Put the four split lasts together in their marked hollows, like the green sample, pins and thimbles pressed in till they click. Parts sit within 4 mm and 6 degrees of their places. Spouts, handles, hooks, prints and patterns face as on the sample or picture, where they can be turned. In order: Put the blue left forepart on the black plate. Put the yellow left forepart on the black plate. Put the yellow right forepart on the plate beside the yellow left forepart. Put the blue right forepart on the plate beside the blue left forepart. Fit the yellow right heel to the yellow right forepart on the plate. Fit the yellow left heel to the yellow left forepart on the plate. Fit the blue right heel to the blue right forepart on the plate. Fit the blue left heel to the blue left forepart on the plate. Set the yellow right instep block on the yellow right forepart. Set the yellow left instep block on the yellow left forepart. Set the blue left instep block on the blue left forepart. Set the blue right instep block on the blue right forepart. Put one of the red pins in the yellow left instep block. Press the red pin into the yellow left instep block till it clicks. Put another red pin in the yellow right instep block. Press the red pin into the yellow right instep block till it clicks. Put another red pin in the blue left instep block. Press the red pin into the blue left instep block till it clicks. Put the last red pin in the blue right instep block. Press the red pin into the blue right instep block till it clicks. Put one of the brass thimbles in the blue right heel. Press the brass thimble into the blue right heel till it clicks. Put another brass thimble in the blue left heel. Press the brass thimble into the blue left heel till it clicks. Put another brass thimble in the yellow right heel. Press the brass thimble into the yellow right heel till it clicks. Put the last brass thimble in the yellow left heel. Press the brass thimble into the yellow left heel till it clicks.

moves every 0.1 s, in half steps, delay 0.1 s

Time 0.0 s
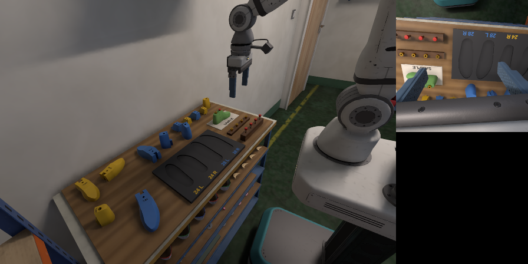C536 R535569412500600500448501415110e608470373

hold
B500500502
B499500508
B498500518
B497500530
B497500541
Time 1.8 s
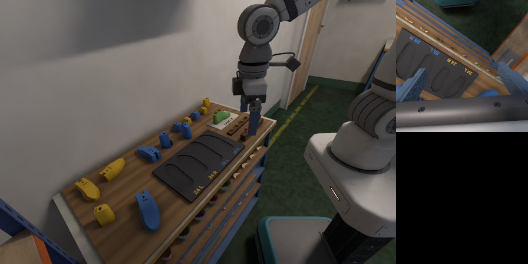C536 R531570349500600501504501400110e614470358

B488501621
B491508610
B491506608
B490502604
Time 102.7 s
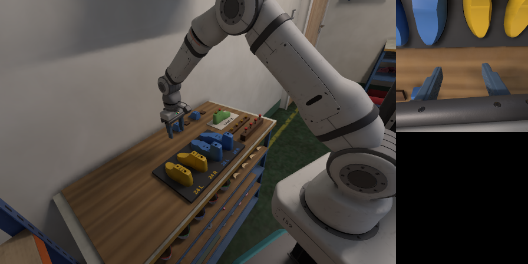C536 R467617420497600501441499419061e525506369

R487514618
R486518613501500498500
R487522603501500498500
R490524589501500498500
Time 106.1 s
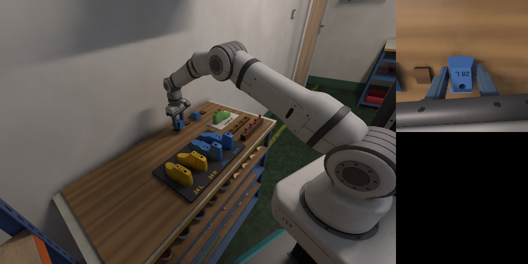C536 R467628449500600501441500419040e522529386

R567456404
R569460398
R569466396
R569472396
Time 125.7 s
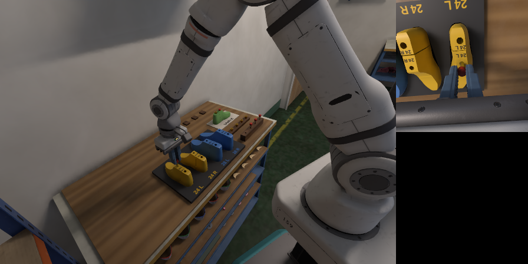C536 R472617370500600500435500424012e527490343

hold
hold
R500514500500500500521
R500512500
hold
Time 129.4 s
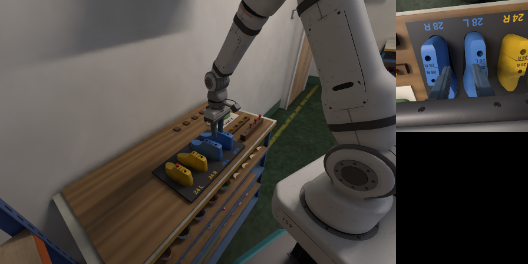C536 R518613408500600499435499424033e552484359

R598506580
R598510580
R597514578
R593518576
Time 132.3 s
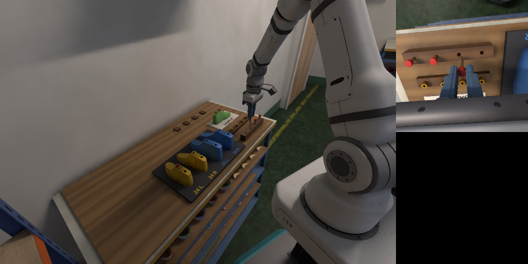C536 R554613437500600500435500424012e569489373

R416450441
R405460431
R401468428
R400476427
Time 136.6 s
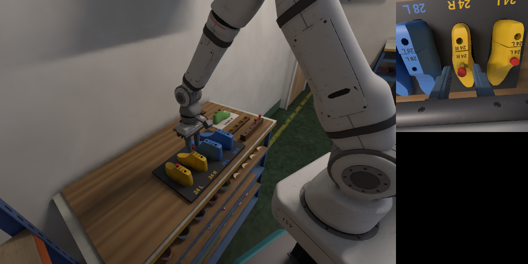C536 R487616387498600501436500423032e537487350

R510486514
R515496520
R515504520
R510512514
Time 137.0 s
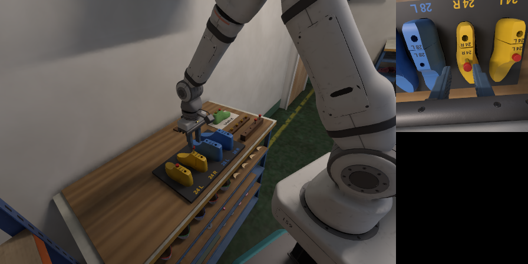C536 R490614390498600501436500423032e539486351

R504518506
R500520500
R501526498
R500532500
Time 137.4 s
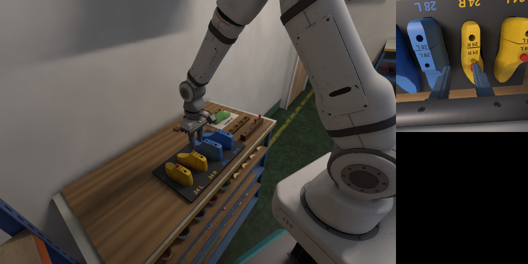C536 R491615391497600501436499423032e538487353

R500532500
R501528498
R501528498
R501526498
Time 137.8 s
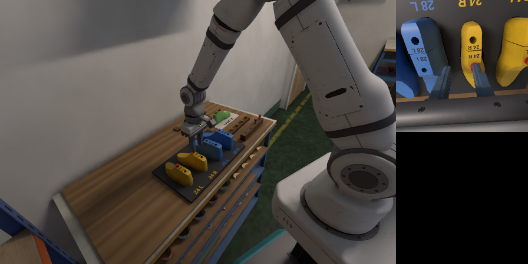C536 R490620391498600500436499423032e536490355

R503522499
R503520499
hold
hold
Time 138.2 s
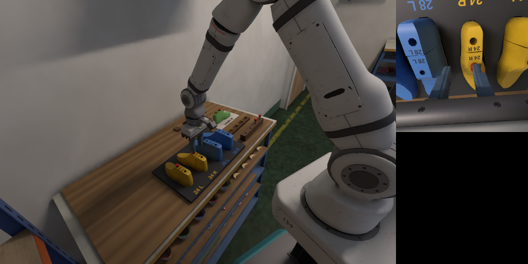C536 R490621391497600500436498423032e535490355

R503508499
R504496501
R517480512
R536464526
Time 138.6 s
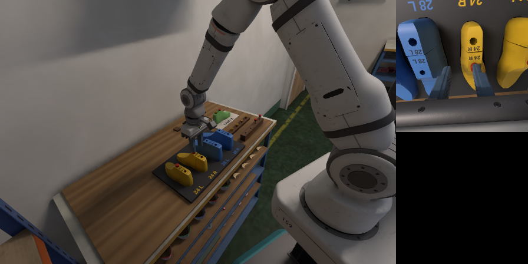C536 R491621392498600500436499423032e537489355

R561464545501500498500
R583476563
R594484573
R599490576
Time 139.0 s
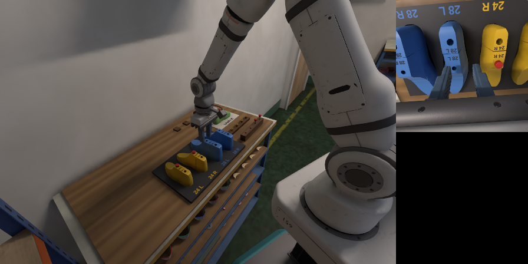C536 R505614403499600500436499423032e547486358

R601494577
R603498578501502498500
R603502578
R601506577
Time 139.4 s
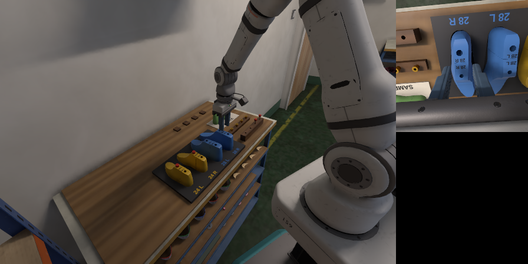C536 R527613419499600500435499424032e558486366

R601510579501500498500
R601512579
R599516576
R595520571501500498500
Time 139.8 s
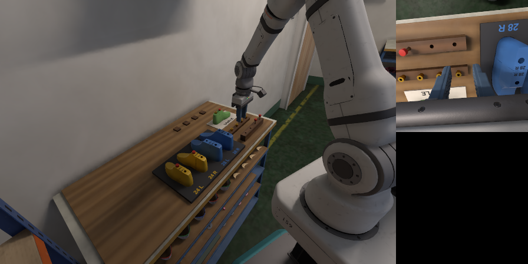C536 R548615436499600500435499424032e567491376

R581526562
R564532550
R541538530
R520542515
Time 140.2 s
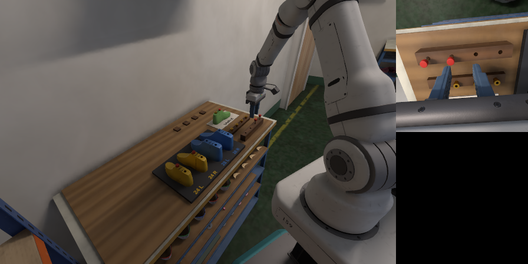C536 R564621448500600500435499424032e573498385

R504534506
R500524500
hold
R500504500
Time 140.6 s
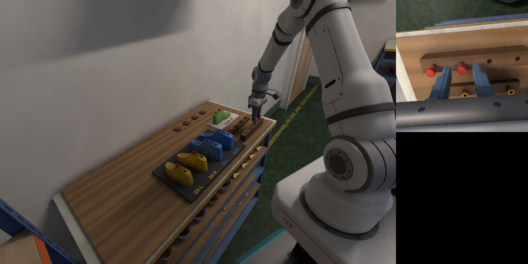C536 R566628450500600500435500424032e573501388

hold
hold
R498500499500500500467
hold
hold
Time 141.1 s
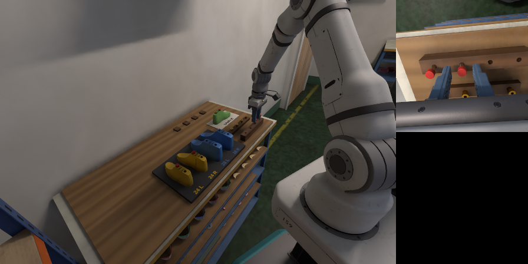C536 R566628450500600500435500424032e573501388

hold
hold
hold
R501496498
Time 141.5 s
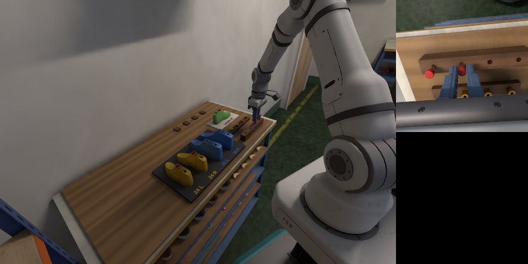C536 R566628450500600500435500424012e573501388

R500488500
R500476500
R500460500
R498448499
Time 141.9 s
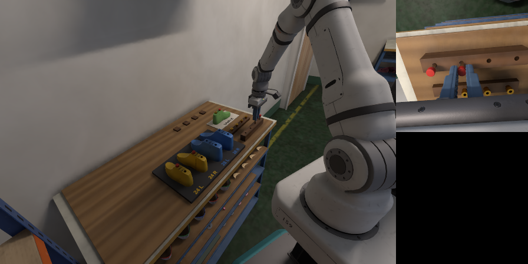C536 R566624449500600500435500424011e574498386

R490446492
R476450484
R452454466
R430454450
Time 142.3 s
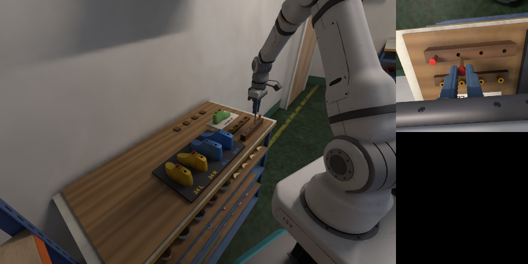C536 R562613447500600500435500424011e572492378

R415458439
R408464434
R406468434
R404472433
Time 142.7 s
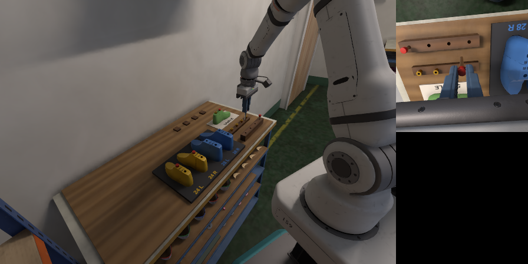C536 R544605434501600501435501424011e564485366

R405476431
R405478431
R405482431
R406486434497500501500
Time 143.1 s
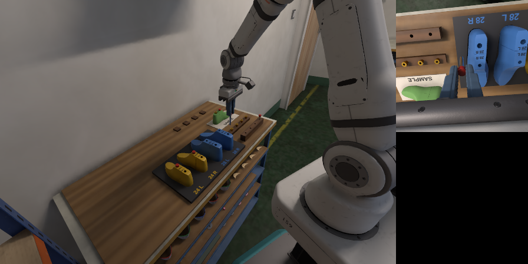C536 R524600419501600501435501424011e558481356

R413494438
R424500448
R440506457
R456512469
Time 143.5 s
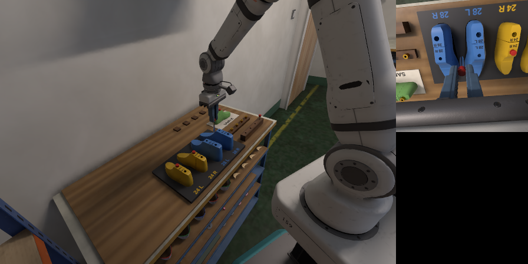C536 R506599406500600500435500424011e551481352

R473514481
R488514492
R497508497
hold
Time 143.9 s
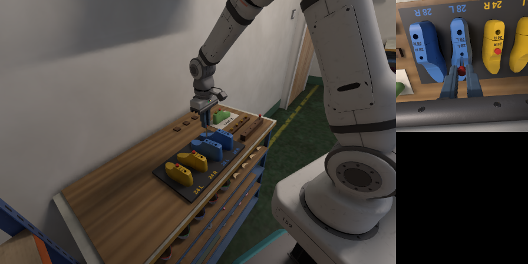C536 R501602402500600500435500424011e549482352

R500500500
hold
hold
R500508500
R500516500
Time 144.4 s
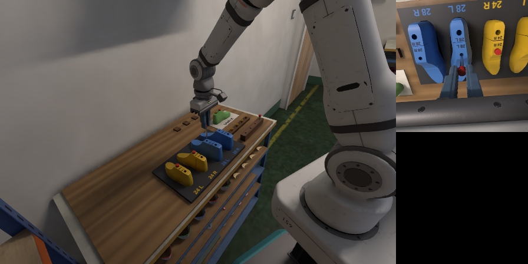C536 R501602402500600500435500424011e548483352

R500520500
R500520500
R500520500
R500520500
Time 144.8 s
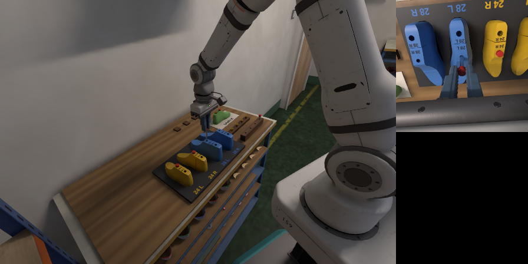C536 R501606402500600500435500424011e547484354

R500520500
R500520500
R500518500
R500518500
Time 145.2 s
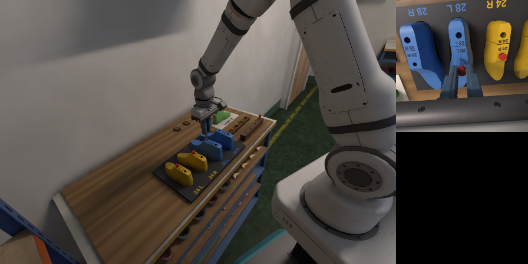C536 R501611402500600500435500424011e545486356

R501516498
R501516498
R500512500
hold
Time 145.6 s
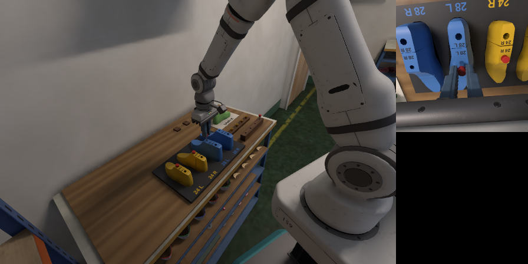C536 R501614402500600500435500424011e544487357

hold
R500502500500500500521
hold
hold
R500500500
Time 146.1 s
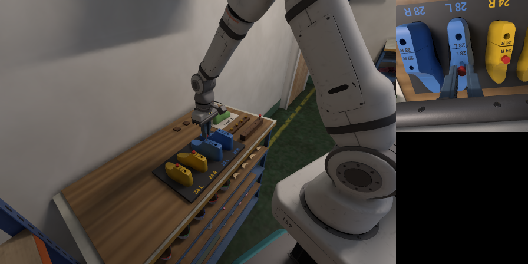C536 R501614402500600500435500424021e544487357

R500490500
R502484501
R506484506
R512488514
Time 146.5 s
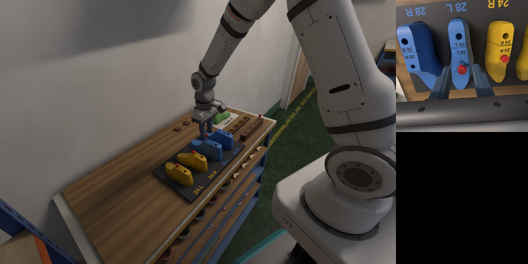C536 R502611403500600500435500424032e545486356

R517494518
R517502518
R509512511
R503518505
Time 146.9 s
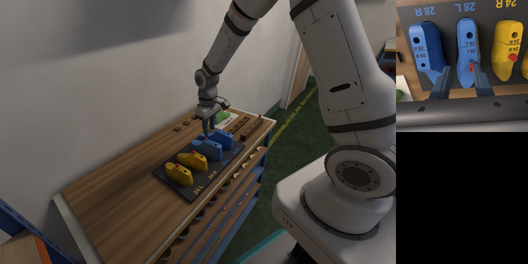C536 R505612406500600500435500424032e546486358

R502520501
R502526501
R500530500
R501526498
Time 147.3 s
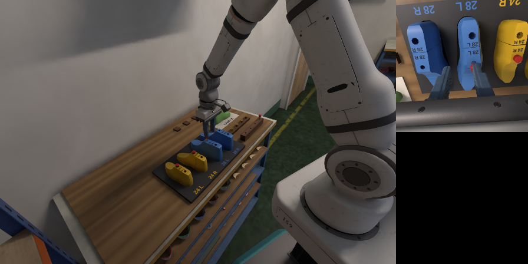C536 R505615407499600499435499424032e545488360

R501526498
R501526498
R501524498
R501520498
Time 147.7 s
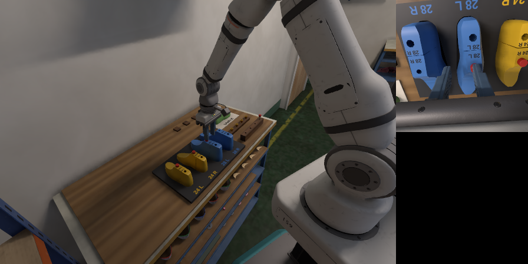C536 R505618407499600500435499424032e543489362

R503520499
hold
hold
R503510499
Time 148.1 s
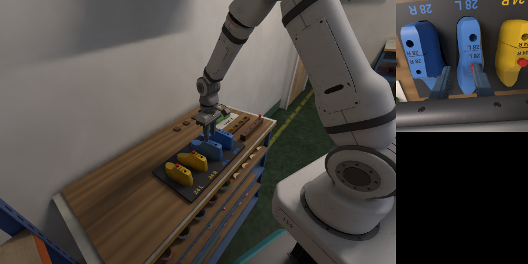C536 R505618407498600499435498424033e544489362

R504498501
R514482509
R529468520
R554468541
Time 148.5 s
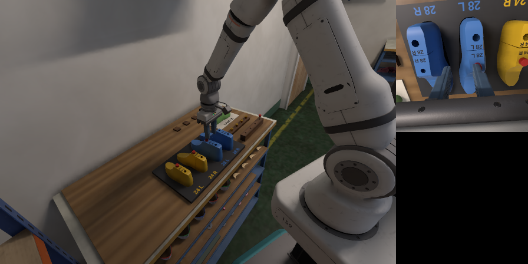C536 R508615409500600500435499424032e546488361

R576476558
R589486569
R593492570
R595500571
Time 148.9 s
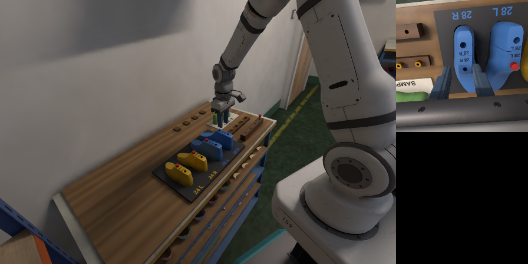C536 R525611422499600499435499424032e556487366

R597504571
R597506571
R597508571
R594514573
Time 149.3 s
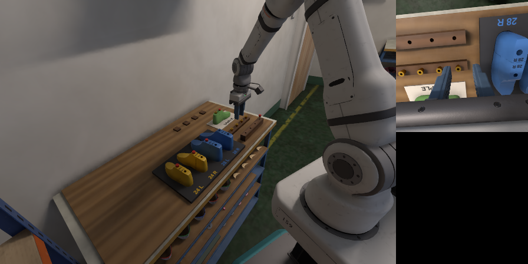C536 R546612438499600499435499424032e565490374

R594518573
R592520568
R587524562503500499500
R573530553
